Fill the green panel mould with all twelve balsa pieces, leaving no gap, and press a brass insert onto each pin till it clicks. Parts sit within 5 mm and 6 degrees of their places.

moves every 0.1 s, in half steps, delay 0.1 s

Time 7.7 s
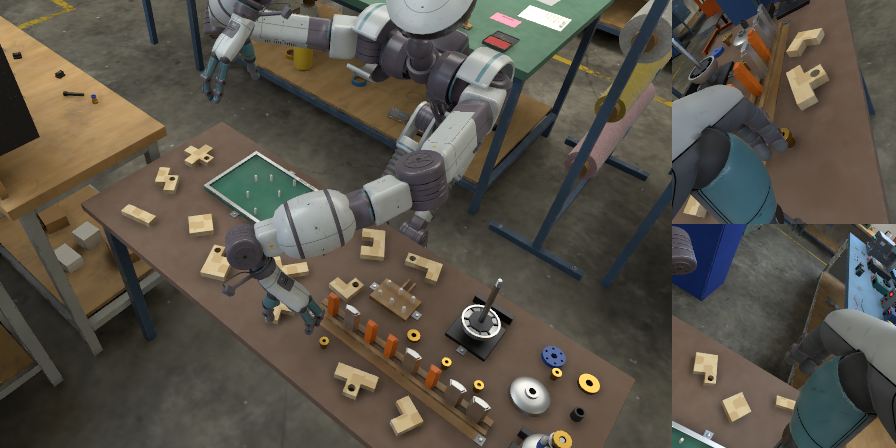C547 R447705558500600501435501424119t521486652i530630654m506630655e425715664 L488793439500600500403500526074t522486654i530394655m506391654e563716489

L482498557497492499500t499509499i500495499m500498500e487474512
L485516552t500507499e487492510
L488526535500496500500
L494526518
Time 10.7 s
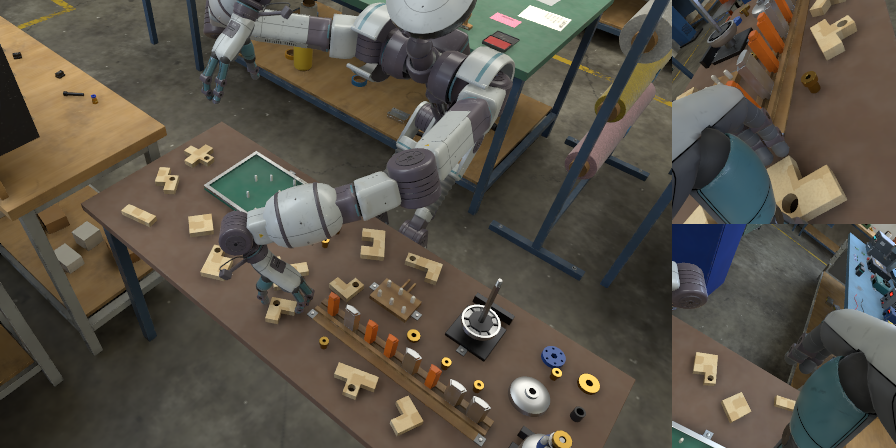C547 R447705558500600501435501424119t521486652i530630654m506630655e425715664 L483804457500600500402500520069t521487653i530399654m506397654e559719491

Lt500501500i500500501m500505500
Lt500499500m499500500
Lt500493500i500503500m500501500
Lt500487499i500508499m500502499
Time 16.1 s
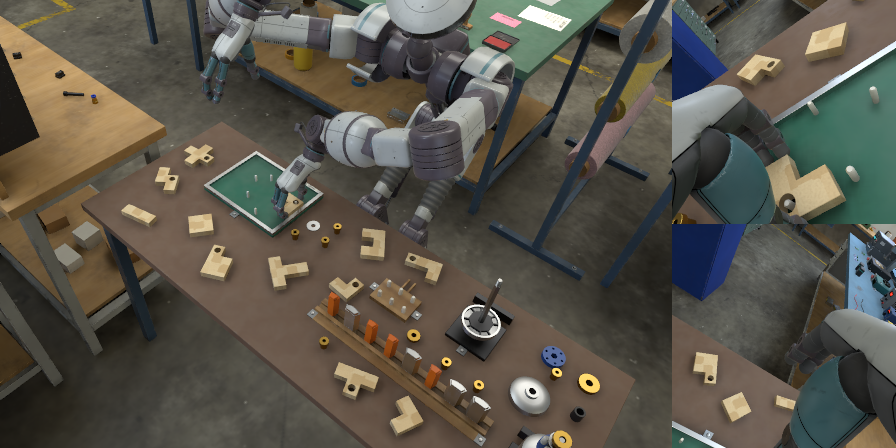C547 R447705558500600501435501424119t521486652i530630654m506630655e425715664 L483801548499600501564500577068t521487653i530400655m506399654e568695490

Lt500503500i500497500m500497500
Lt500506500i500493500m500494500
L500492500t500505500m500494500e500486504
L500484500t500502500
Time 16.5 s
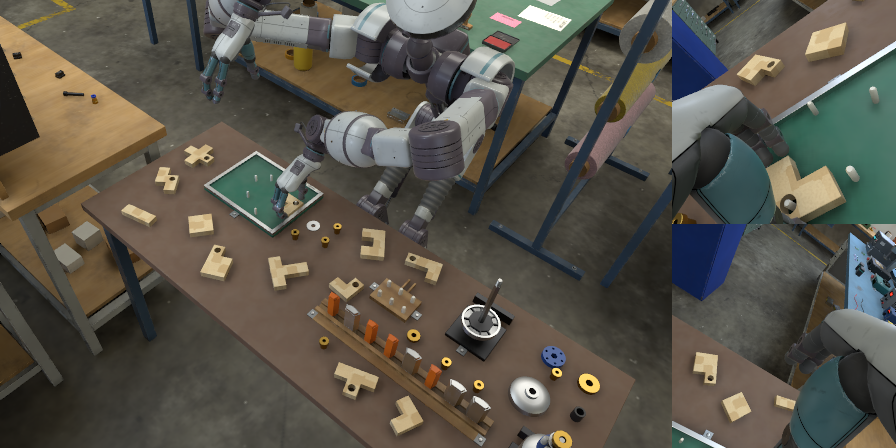C547 R447705558500600501435501424119t521486652i530630654m506630655e425715664 L483801548499600501564500577078t521492653i530394655m506394654e568694490

L500476500
L500476500
L499482498
hold
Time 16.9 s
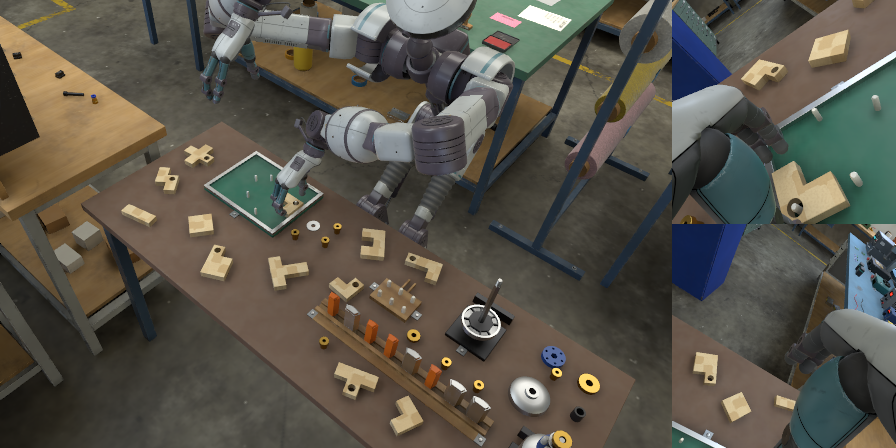C547 R447705558500600501435501424119t521486652i530630654m506630655e425715664 L483796548499600500564500577080t521492653i530393655m506392654e569691490

hold
L498500501
hold
hold
L500492496500498500500t500498500m500502500
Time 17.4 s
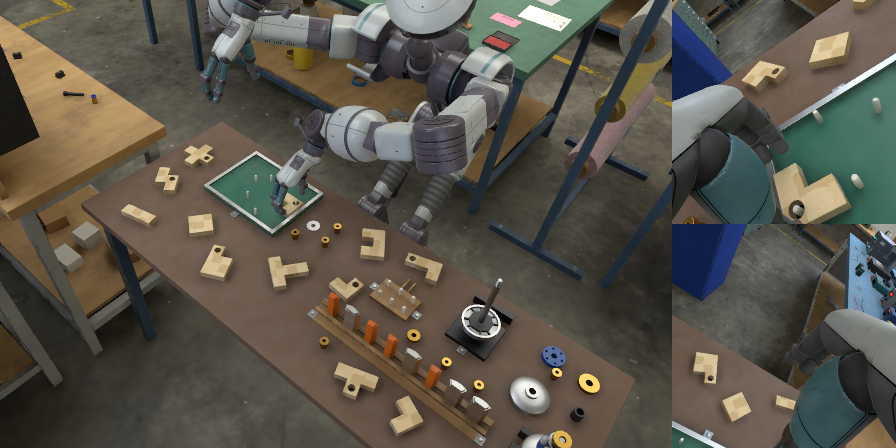C547 R447705558500600501435501424119t521486652i530630654m506630655e425715664 L483796548499600501564500577080t521492653i530393655m506392654e569691490

L500482489500494500500t500494500i500504500m500505500
L502472469500486500500i500507500m500505500
L504470446500476500500t500495500i500504500m500505500e529480490
L506472415500462500500t500496500i500504500m500505500e533478491
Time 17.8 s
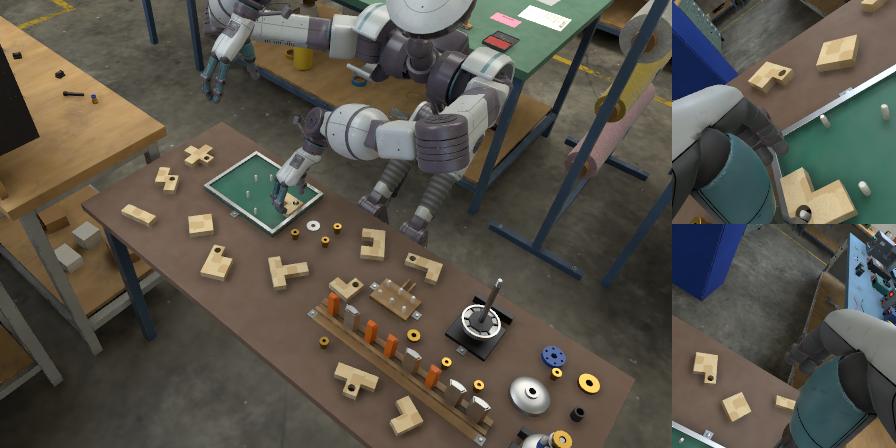C547 R447705558500600501435501424119t521486652i530630654m506630655e425715664 L483792544499600501559500581070t521487653i530398655m506397654e573689489

L508476393499452498500t500496500i500504500
L507486376499446498500t500499500i500501500m500501500
L508494371499444498500t501495500i500503500m500502500e530510483
L509504369497442499500t500498500i500501500m500501500e521512487
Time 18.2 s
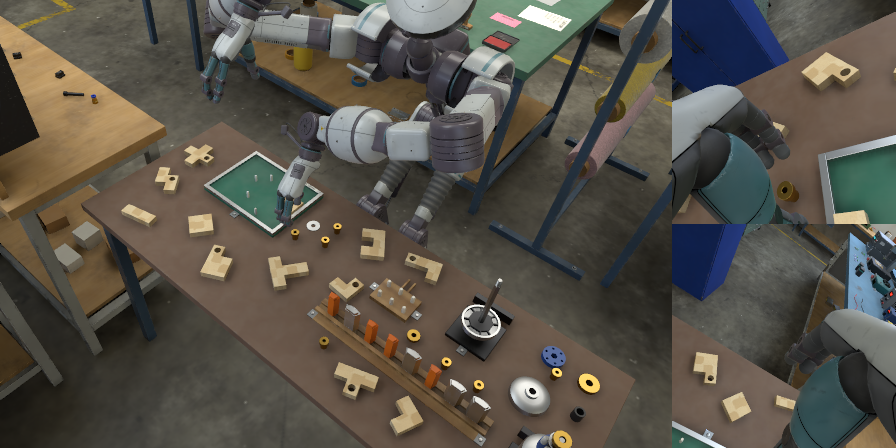C547 R447705558500600501435501424119t521486652i530630654m506630655e425715664 L484788522499600501529500596063t521484653i530401655m506401655e580689486

L509510375497444499500t500496500i500504500m500502500e511514491
L507518387497448499500t500501500i500500499m500499500e505520491
L505522403497456499500i500499500m500499500
L504530425497466499500
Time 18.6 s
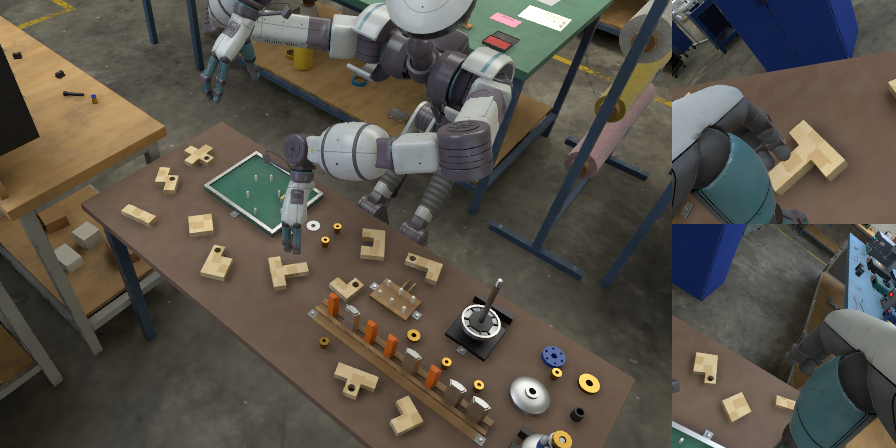C547 R447705558500600501435501424119t521486652i530630654m506630655e425715664 L486790498499600500492500600058t521481653i530403654m506402655e582692484

L504532446497476499500
L503530471498486501500
L501520487
L499512498
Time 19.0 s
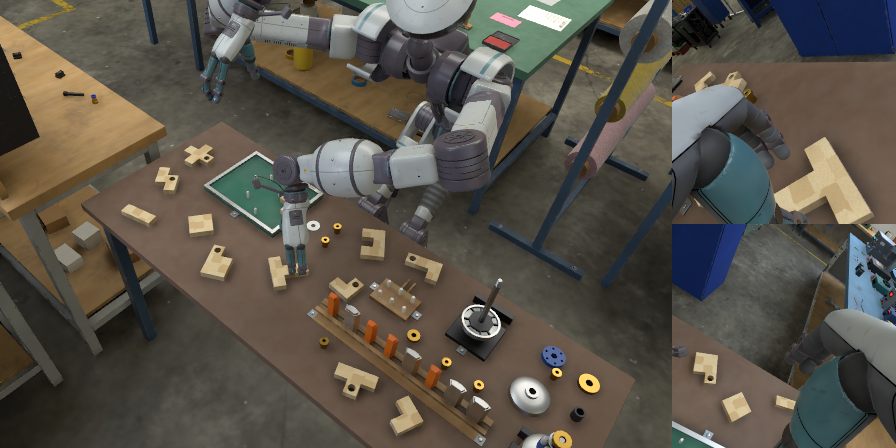C547 R447705558500600501435501424119t521486652i530630654m506630655e425715664 L487796488499600500477500597061t521482653i530401655m506401655e582697483

L498504501500500500500
hold
hold
L501510502t500498500i500502500m500502500
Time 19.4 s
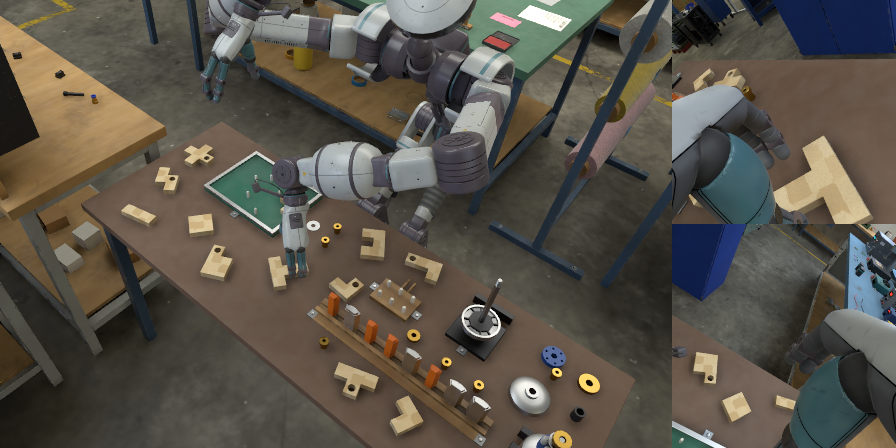C547 R447705558500600501435501424119t521486652i530630654m506630655e425715664 L487797488499600500477500597061t521482653i530401655m506401655e581698483

L503522501t500495500i500505500m500505500e494508500
L503532501i500506500m500505500e490510502
L500532500t500496500i500506500m500505500
L501530502t500496500i500506500m500505500
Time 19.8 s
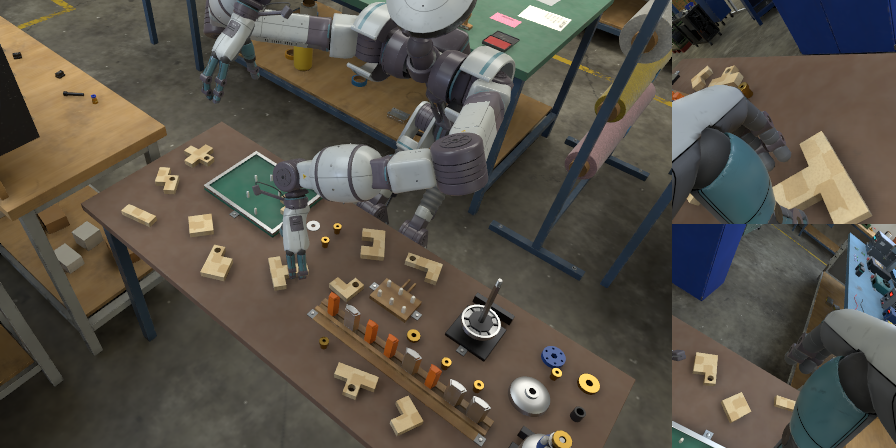C547 R447705558500600501435501424119t521486652i530630654m506630655e425716664 L487801488499600500477500597051t522478653i530407655m506406654e580700483

L499516498t500496500i500506500m500505500
L500508500t500496500i500506500m500505500
Lt500496500i500506500m500505500
Lt500496500i500506500m500505500
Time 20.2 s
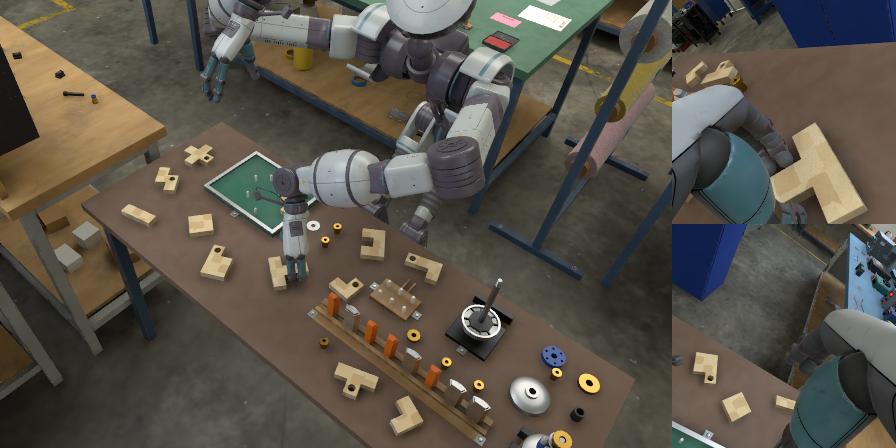C547 R447705558500600501435501424119t521486652i530630654m506630655e425715663 L487805489499600500477500597040t522474653i530414655m506413654e579701483

Lt500495500i500507500m500505500
Lt500495500i500507500m500505500
Lt499500500i500501499m500505500
Lm500505500
